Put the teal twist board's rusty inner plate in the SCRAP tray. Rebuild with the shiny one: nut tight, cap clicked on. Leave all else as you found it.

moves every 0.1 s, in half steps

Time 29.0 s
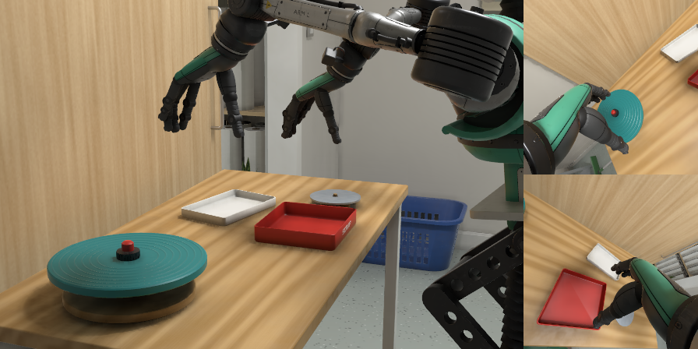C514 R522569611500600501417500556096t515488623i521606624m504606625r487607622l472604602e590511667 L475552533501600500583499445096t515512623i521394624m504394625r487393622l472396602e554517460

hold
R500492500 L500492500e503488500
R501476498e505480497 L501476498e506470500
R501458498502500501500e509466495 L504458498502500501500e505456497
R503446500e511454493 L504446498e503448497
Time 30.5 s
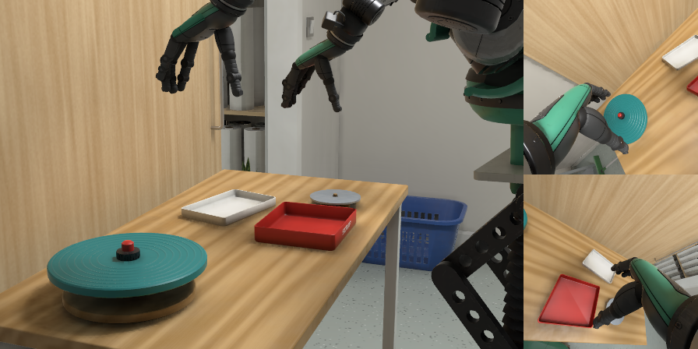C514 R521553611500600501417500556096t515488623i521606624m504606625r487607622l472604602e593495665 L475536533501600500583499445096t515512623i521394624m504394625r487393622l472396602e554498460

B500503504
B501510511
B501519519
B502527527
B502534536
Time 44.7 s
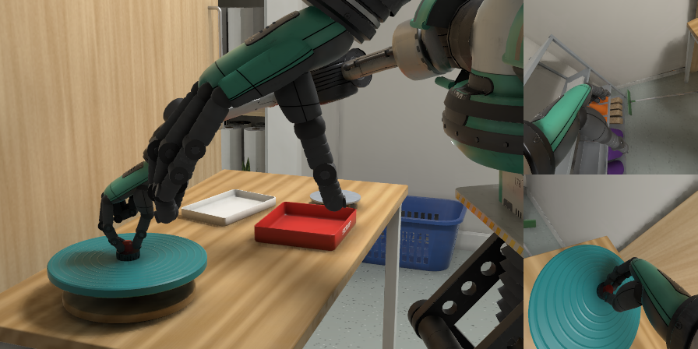C514 R441597530501600500400501491009t515536624i523561625m504559625r490541557l478541552e528538589 L495536374501600500600499505096t515512623i521394624m504394625r487393622l472396602e602498363

hold
R499492502
R499490502r500502499
R499486502
R499484502
R502490501
R503494500
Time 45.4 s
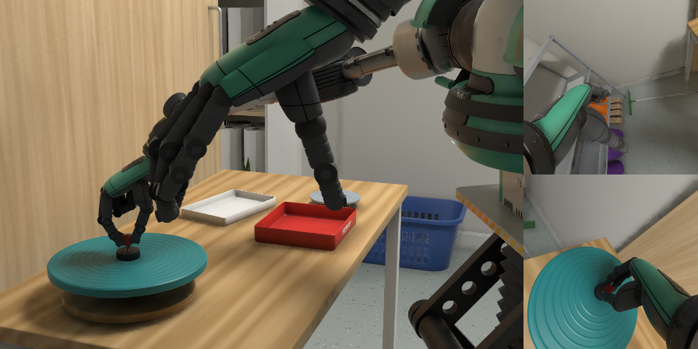C514 R440595530500600500400500492008t516536623i523561625m504559625r490543556l478541551e528538589 L495536374501600500600499505096t515512623i521394624m504394625r487393622l472396602e602498363

R500492500
R500490500t502532484
R500490500e499490502
R500490500
R500488500
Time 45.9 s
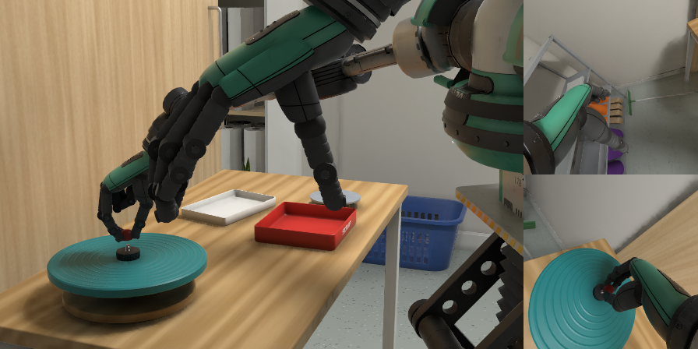C514 R440592530500600500400500492008t515536623i523561625m504559625r490543556l478541551e528536589 L495536374501600500600499505096t515512623i521394624m504394625r487393622l472396602e602498363

R502486501
R500486500
R500492500
hold
hold
hold
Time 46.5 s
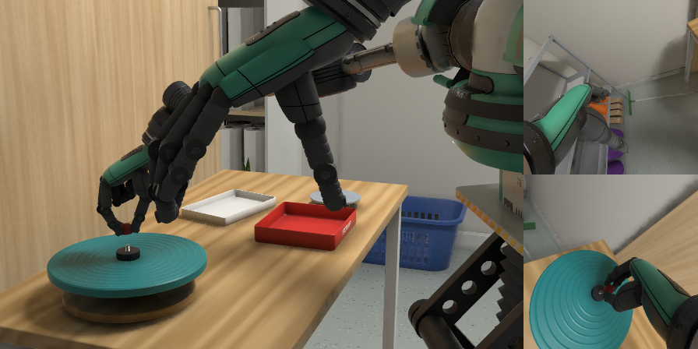C514 R440590530500600500400500492008t515536623i523561625m504559625r490543556l478541551e528535590 L495536374501600500600499505096t515512623i521394624m504394625r487393622l472396602e602498363

hold
R500502500
hold
hold
hold
R503488500t501529486i498482492m502486493
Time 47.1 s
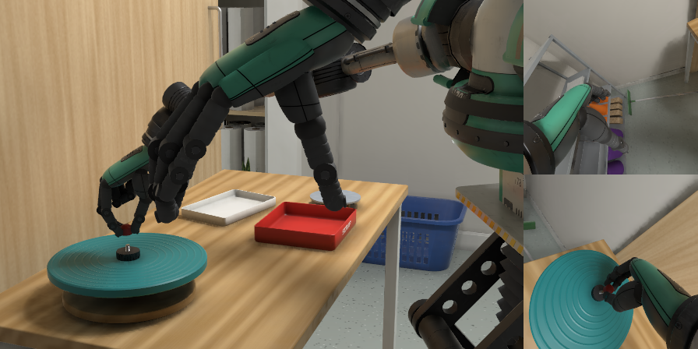C514 R440590530500600500400500492008t515536623i523561625m504559625r490543556l478541551e528535589 L495536374501600500600499505096t515512623i521394624m504394625r487393622l472396602e602498363

R502478504t500524490i498485494m502489495
R506482524500504500500t499520492i498487495m501491496
R514496548500508500500t501518493i497489496m500491496
R527504586500512500500t502516495i498491497m500491497
R536506616498516499500t503514495m500491497
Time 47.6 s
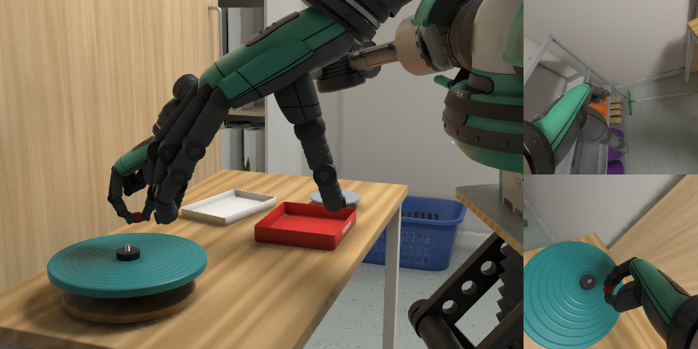C514 R444588542500600501400500498010t511535624i524559625m507562626r490543556l478541551e533534595 L495536374501600500600499505096t515512623i521394624m504394625r487393622l472396602e602498363

R539508634498520499500t504514495i498492497e575476563
R542508637500520500500t504513496e573468556
R541508634500520500500t504513496i498493498
R540508633500520500500m499492497
R540508633501520498500m500493497
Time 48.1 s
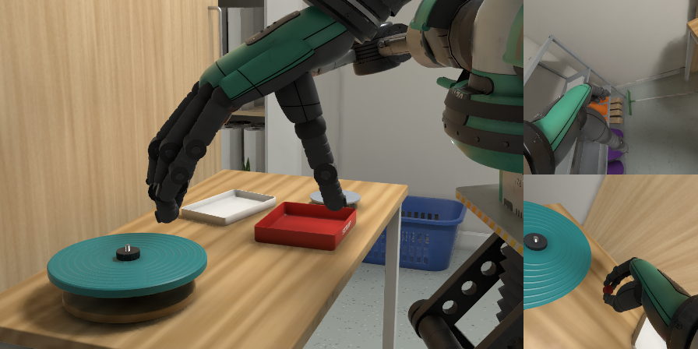C514 R454591577500600500401500516011t514534624i524560625m506560626r490543556l478541551e552527609 L495536374501600500600499505096t515512623i521394624m504394625r487393622l472396602e602498363

R540508633501520498500
R541508634501520498500t502513496
R540508636500520500500
R541508634500520500500t503513496
R540508633500520500500
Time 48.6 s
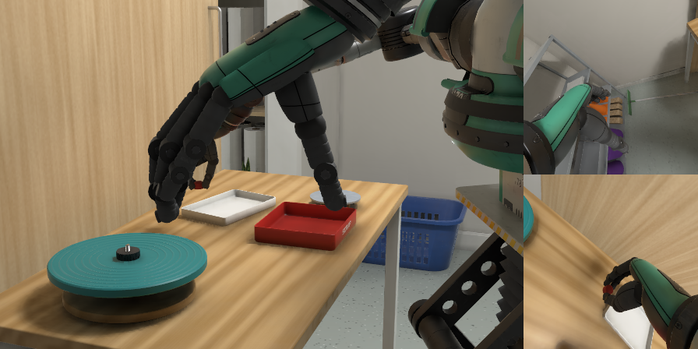C514 R464593611500600500406500533011t515534624i524560625m507560626r490543556l478541551e567520615 L495536374501600500600499505096t515512623i521394624m504394625r487393622l472396602e602498363

R540506633501520498500
R539508634501522498500
R540508636500522500500
R541510634500520500500
R539522627500520500500
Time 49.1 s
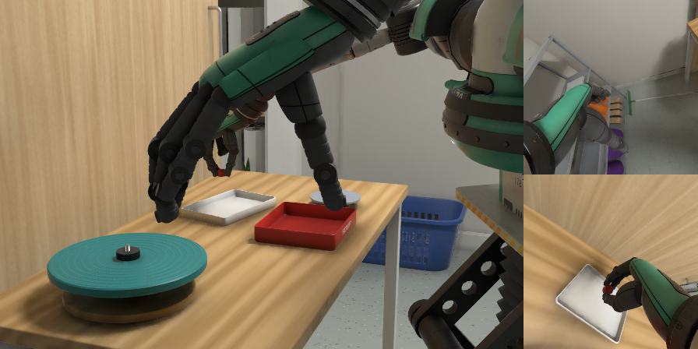C514 R474595645501600499413501549011t515534624i524560625m507560626r490543556l478541551e572517616 L495536374501600500600499505096t515512623i521394624m504394625r487393622l472396602e602498363

R536536616502518501500
R524546577503514500500
R513546537503510500500
R502536507501506498500
R500520500500504500500
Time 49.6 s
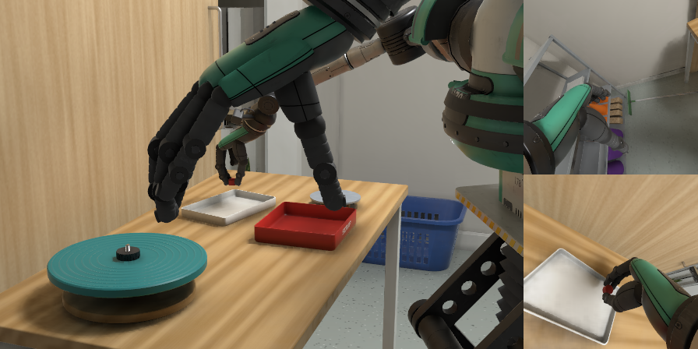C514 R478605659501600500419501558011t515534624i524560625m507560626r490543556l478541551e569521615 L495536374501600500600499505096t515512623i521394624m504394625r487393622l472396602e602498363

hold
hold
R500500500
hold
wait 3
R501518498
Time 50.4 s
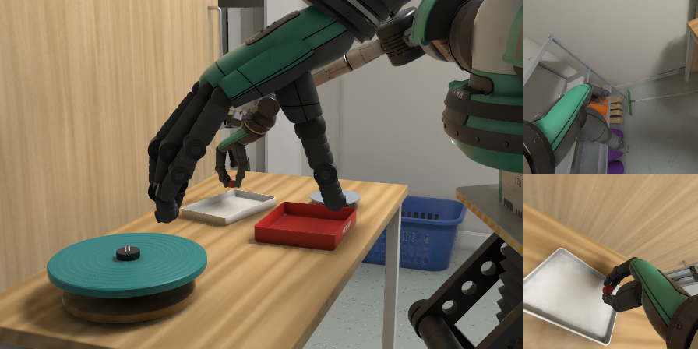C514 R478606659501600500419501558011t515534624i524560625m507560626r490543556l478541551e568521615 L495536374501600500600499505096t515512623i521394624m504394625r487393622l472396602e602498363

R503536497
R503544497
R501536498
R501524498
R501512498t502510497i498494498m499495498
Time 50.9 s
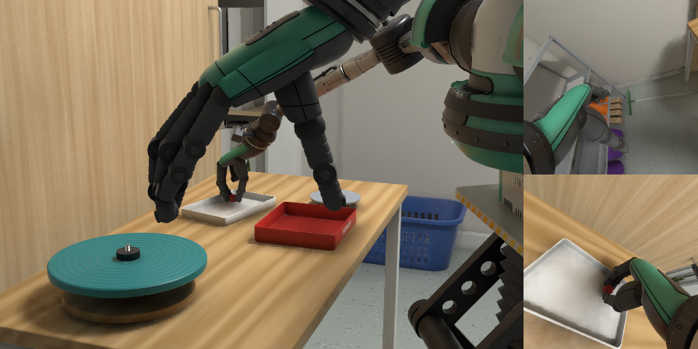C514 R479615659501600500419501558011t515534624i524560625m507560626r490543556l478541551e565525614 L495536374501600500600499505096t515512623i521394624m504394625r487393622l472396602e602498363

R500504500t501503499i499498499m500498499
R500504500t500499500i500501500m500501500
Ri500501500m501502500
Rt500499500i500502500m500502500
Rt500498500i500502500m500503500
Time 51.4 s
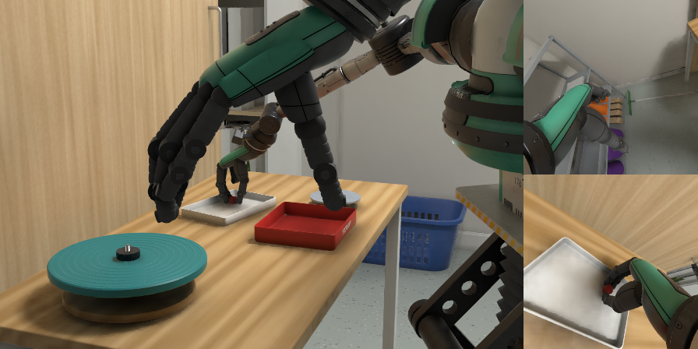C514 R479615659501600500419501558016t516532624i524563625m507562626r490543556l478541551e565526614 L495536374501600500600499505096t515512623i521394624m504394625r487393622l472396602e602498363

Rt500494500i500505500m500506500r500499501l500499501
Rt500494500i500506500m500507500r500499502l500499504
Ri500504500m500504500r500498506l500499503
Rt499500500i499500500m500499500r500499504l501499506
R500484500500504500500t500495500i500504500m500503500l501499504
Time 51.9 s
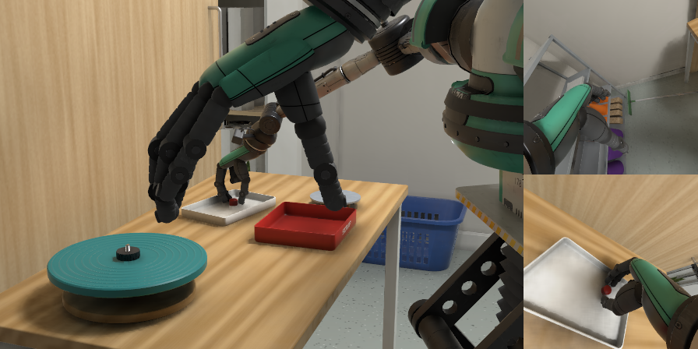C514 R479615659501600500419501558027t515526624i524568625m507568626r490541561l478539557e565526614 L495536374501600500600499505096t515512623i521394624m504394625r487393622l472396602e602498363

R500460500500506500500t500490500i500510500m500509500r500498503l501499504
R497422497502512501500t500490500m500510500r500498503
R495390491500516500500r500499503
R487390460500520500500
R474418418500520500500r500501501
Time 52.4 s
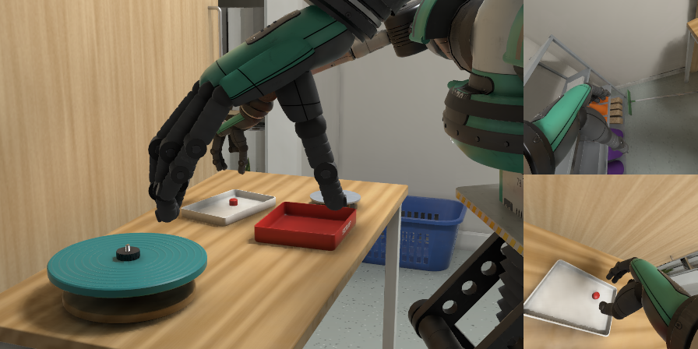C514 R477594653500600500427500568047t515516624i524578625m507578626r490539565l479539560e572517616 L495536374501600500600499505096t515512623i521394624m504394625r487393622l472396602e602498363

R463454385500522500500r500501501
R459482372501522498500r500501501
R457498365501520498500
R457502362500520500500e445528491
R457500362500520500500
